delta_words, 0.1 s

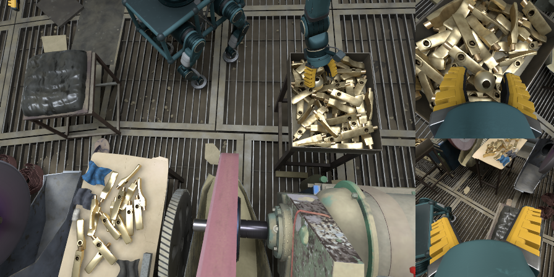R -650 640 699, 39 64 -66, -83 -7 -56, 87. L 311 837 464, 27 81 -52, -89 1 -45, 57. Camera 1378, -9 95 29, 100 10 0

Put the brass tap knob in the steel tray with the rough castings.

R right 0 L left 6 up 38 away 11 tipaway 0 open 17
